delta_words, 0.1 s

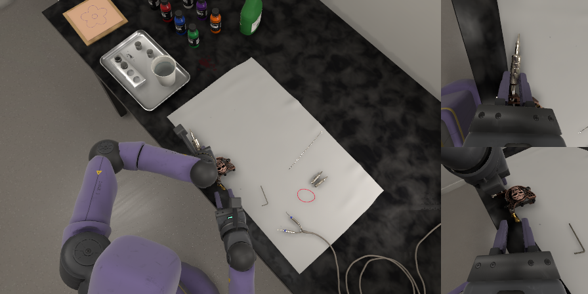R 16 1001 222, -21 41 89, 97 0 23, 24. L -50 1012 345, -10 82 57, 90 -17 40, 16. Camera 1034, 1 94 33, 100 -1 0

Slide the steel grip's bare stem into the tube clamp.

R right 0 L near 3 tipaway 0 close 16
